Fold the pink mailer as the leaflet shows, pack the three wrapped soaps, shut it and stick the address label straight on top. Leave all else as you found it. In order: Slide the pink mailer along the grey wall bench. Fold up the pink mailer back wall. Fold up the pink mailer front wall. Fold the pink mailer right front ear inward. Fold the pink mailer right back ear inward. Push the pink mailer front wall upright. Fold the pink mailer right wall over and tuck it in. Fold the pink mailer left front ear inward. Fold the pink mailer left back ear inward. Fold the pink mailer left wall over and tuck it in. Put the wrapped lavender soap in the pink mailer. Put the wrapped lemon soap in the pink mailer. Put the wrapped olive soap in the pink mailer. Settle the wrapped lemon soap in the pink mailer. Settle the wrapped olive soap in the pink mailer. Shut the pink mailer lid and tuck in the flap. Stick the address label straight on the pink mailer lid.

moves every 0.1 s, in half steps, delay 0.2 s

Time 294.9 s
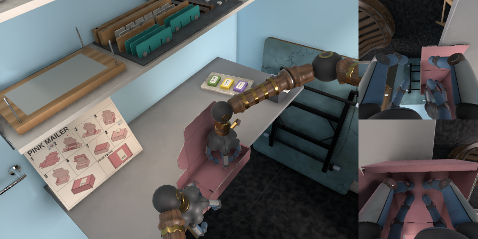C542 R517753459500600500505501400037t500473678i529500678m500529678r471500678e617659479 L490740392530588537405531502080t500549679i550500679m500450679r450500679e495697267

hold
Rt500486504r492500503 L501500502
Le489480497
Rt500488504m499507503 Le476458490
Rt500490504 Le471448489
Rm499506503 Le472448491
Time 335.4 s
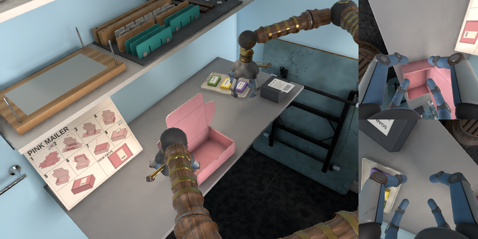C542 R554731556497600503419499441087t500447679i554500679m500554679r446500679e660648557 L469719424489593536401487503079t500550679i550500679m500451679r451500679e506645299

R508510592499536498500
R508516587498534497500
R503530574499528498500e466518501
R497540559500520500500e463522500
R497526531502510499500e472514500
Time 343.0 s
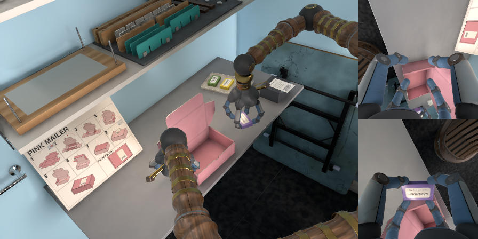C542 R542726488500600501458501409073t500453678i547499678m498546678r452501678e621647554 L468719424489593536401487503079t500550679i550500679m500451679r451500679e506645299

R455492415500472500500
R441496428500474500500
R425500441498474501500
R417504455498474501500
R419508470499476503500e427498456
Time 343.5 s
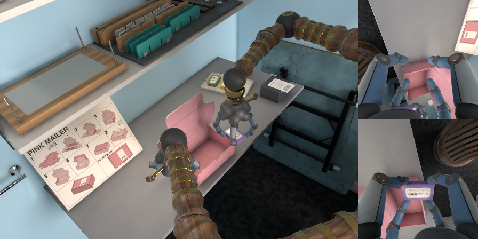C542 R527726467501600500483500401073t500453678i547499678m498546678r452501678e595648544 L468719424489593536401487503079t500550679i550500679m500451679r451500679e506645299

R424518492499484503500
R433532519499490503500
R447550537
R463566539
R477572529e497534490
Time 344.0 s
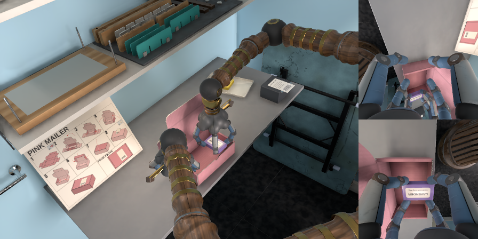C542 R507733467501600500498500400073t500453678i547499678m498546678r452501678e584651537 L468719424489593536401487503079t500550679i550500679m500451679r451500679e506645299

R489568518
R496554509
R502538503
R503522501
hold
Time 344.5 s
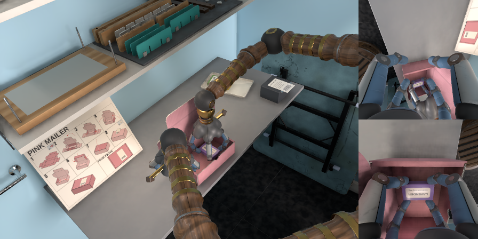C542 R503750471500600500497500400073t500453678i547499678m498546678r452501678e584660535 L468719424489593536401487503079t500550679i550500679m500451679r451500679e506645299

hold
hold
R502498499
hold
R502500499
R503500501
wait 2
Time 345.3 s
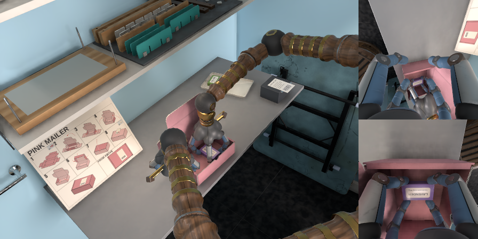C542 R503751471500600500497500400073t500453678i547499678m498546678r452501678e584661535 L468719424489593536401487503079t500550679i550500679m500451679r451500679e506645299

hold
Rt499505499i492504498m504493498r508496498
Rt500501500i499500500m500499500r501500500
Rt500499500i501500500m500501500r499500500
Rt500498500i502501500m501502500r499499500
Rt500498500i502501500m501502500r498499500
Rt500497500i503501500m501503500r498499500
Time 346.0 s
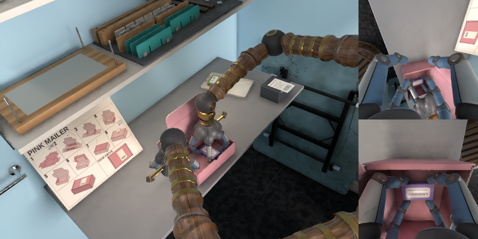C542 R503752472500600500497500400078t500451679i549498679m497548679r450502679e584661535 L468719424489593536401487503079t500550679i550500679m500451679r451500679e506645299

Rt500497500i504501500m501504500r496499500
Ri503501500m501503500r497499500
Ri502501500m501503500r499499500
Rt500499500i502501500m501502500r500499500
Rr500499500
Rt500499500m501501500
R502484499r499500500
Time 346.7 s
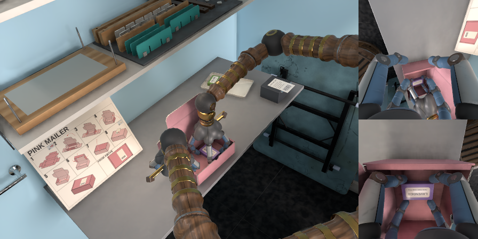C542 R503751472500600500497500400087t500447679i554499679m499553679r447500679e584660535 L468719424489593536401487503079t500550679i550500679m500451679r451500679e506645299

R502458499
R508432493e494462506
R517416481e491454505
R532416468e497460506
R550430458e501470506
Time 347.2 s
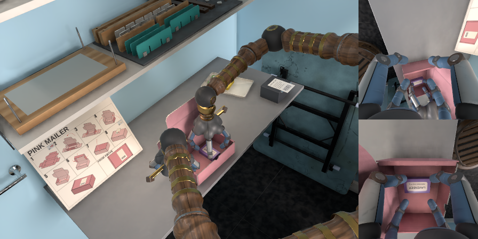C542 R505739470500600500497500400088t500446679i554499679m500554679r446500679e584653537 L468719424489593536401487503079t500550679i550500679m500451679r451500679e506645299

R566450467501506497500
R578468488499512498500
R587480515499518498500
R592490538499522498500e575496543
R588496554499526498500
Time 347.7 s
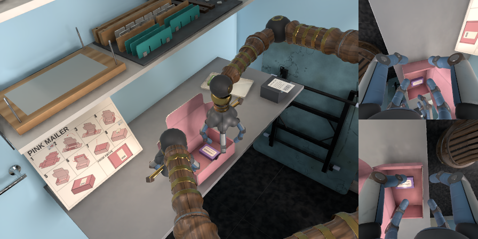C542 R522726465499600500489500401088t500446679i554500679m500554679r446500679e592648543 L468719424489593536401487503079t500550679i550500679m500451679r451500679e506645299

R575500568499526498500
R559504581499526498500
R546506594501526497500e593498530
R537506598501526497500e590496525
R534506600502526499500e587494520
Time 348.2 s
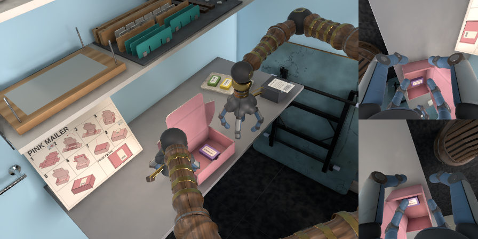C542 R541726485500600500465500406088t500446679i554500679m500554679r446500679e619648554 L469719424489593536401487503079t500550679i550500679m500451679r451500679e506645299

R534506600502526499500
R531504600502524499500
R525506601500524500500
R518506602500526500500e557498503
R514506602502526499500e542494502
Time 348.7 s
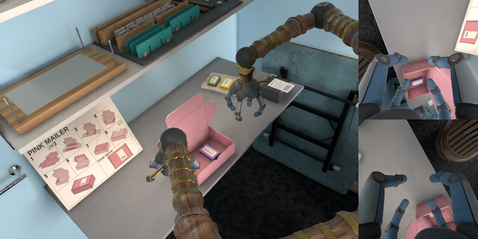C542 R549728513500600499444499417088t500446679i554500679m500554679r446500679e644648557 L469719424489593536401487503079t500550679i550500679m500451679r451500679e506645299

R512504603503526501500e537496500
R512504603503526501500e534500499
R512504603502524499500e522500499
R511506602502524499500e518502499
R507506602503526501500e509502500
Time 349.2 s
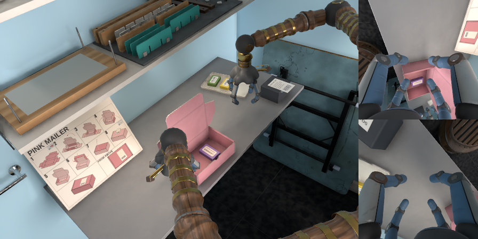C542 R552730542500600499426500433088t500446679i554500679m500554679r446500679e655647557 L468719424489593536401487503079t500550679i550500679m500451679r451500679e506645299

R498504602503526501500
R487504599503526501500
R473506595503526501500
R463508594503524501500e445506501
R461508593503524501500e434502501
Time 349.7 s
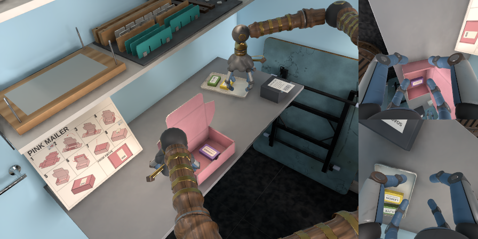C542 R550733571500600499412500453088t500446679i554500679m500554679r446500679e653649557 L469719424489593536401487503079t500550679i550500679m500451679r451500679e506645299

R459506594503524501500e426504498
R460516584503522501500e424512495
R462534572503518501500e425520489
R472536548503512501500
R487518519
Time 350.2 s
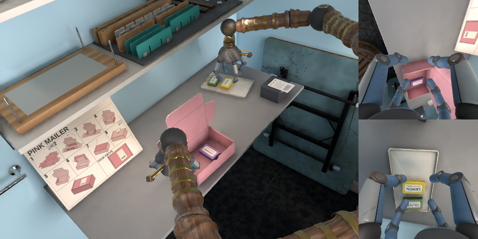C542 R540738595500600498404500473088t500446679i554500679m500554679r446500679e636651556 L468719424489593536401487503079t500550679i550500679m500451679r451500679e506645298

hold
hold
R502496495503500501500
hold
hold
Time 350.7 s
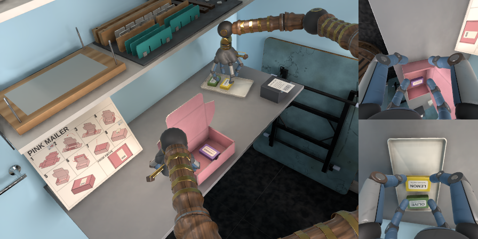C542 R538741598500600500403500475088t500446679i554500679m500554679r446500679e633652556 L469719424489593536401487503079t500550679i550500679m500451679r451500679e506645298

hold
R501496497
R500494496
hold
hold
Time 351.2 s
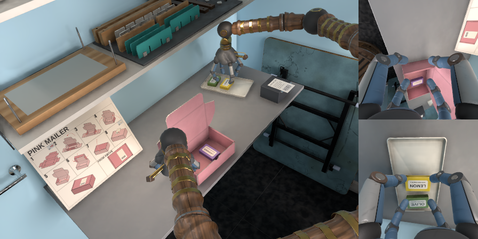C542 R538741598500600500403500475088t500446679i554500679m500554679r446500679e633652556 L468719424489593536401487503079t500550679i550500679m500451679r451500679e506645298

hold
R503510496
R503522498500502500500
R502526499
R502522499
R503520496
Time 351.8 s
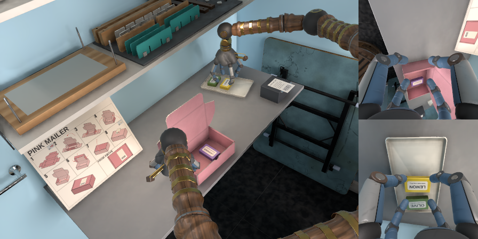C542 R538744598500600500403500476088t500446679i554500679m500554679r446500679e632655555 L468719424489593536401487503079t500550679i550500679m500451679r451500679e506645298

R503518496
R501518497
R501516497
R501510497
hold
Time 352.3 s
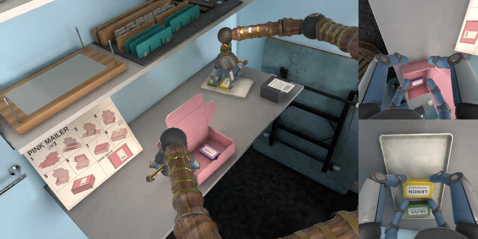C542 R538750598500600500403500476088t500446679i554500679m500554679r446500679e631658554 L469719424489593536401487503079t500550679i550500679m500451679r451500679e506645298

hold
Rt500502500i498500500m500497500r503500500
Rt500508500i492500500m500492500r508500500
Rt500511500i488500500m500488500r512500500
Rt500508500i488500500m500488500r512500500
Rt500502498i497501498m501496498r504499498
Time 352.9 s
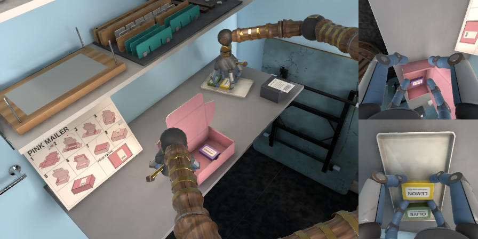C542 R538751598500600500403500476079t500451679i550499679m500550679r450501679e631659554 L469719424489593536401487503079t500550679i550500679m500451679r451500679e506645298

Rt500506497i491502496m502490496r510498496
Rt500512495i484503493m502484493r517497493
Rm502483494
R503494496
Rm504485495r516496495
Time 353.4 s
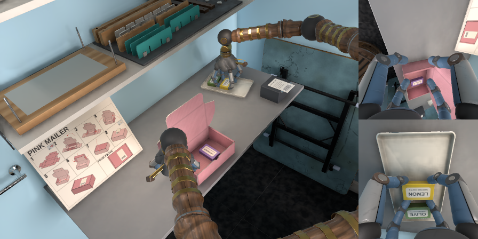C542 R538751598500600500403500476074t500453678i547498678m498546678r453502678e631659554 L468719424489593536401487503079t500550679i550500679m500451679r451500679e506645298

hold
Ri486504496r516495495
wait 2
R501494497i486505496m505485495r516494495
R501478497
R501462497e495478503
R503468498i485505495r516493494
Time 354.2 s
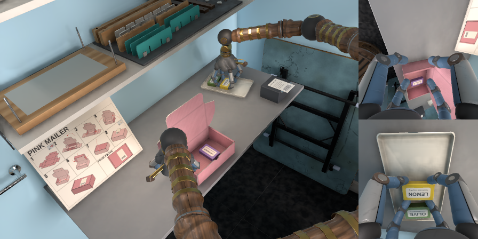C542 R538751598500600500403500476074t500453678i547498678m498546678r453502678e631658554 L468719424489593536401487503079t500550679i550500679m500451679r451500679e506645298

R503486496
hold
Ri485506495m506485495r516492495
R503490496
R510460485
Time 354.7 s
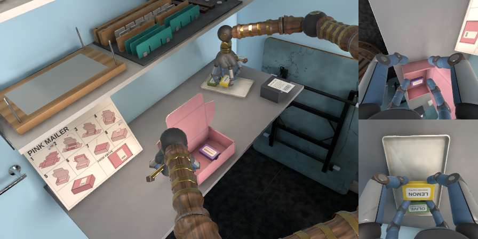C542 R538746598500600500403500476074t500453678i547498678m498546678r453502678e632655555 L468719424489593536401487503079t500550679i550500679m500451679r451500679e506645298

R519430469500496500500
R530434447500490500500i485507495m507485495r516491494e540468510
R534458426500484500500e551480506
R538478412500480500500e550490504
R539488402497478499500e551494501
